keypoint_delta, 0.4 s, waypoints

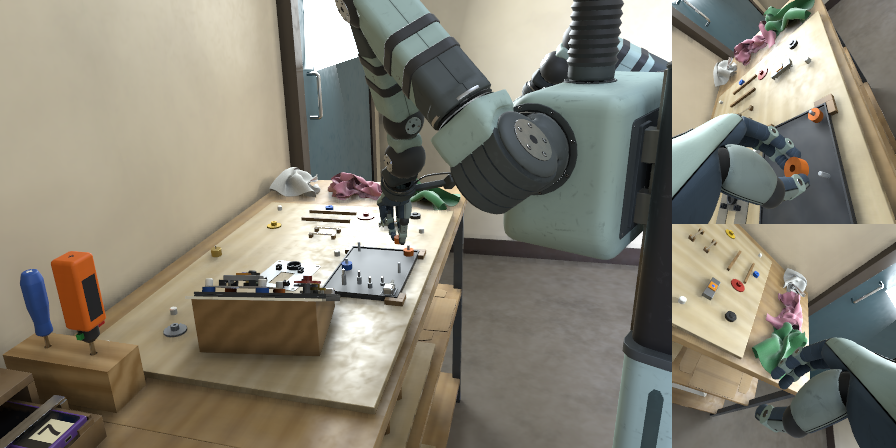R 390 325 1360, 0 100 0, -75 -1 67, 27, tips 12 19 104, 20 60 106, 5 59 106, -8 34 55. L 99 427 1063, 2 100 -4, 20 -5 -98, 14, tips 13 -25 104, 21 -51 106, 5 -52 105, -8 -36 47. Base. Camera 527, -2 35 94, 100 6 0

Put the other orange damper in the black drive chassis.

R500500500497500503503501497t500500500m500500500r500500500 L497531490499500516504498489t501491498i499506499m500503499r500500500 B500500500
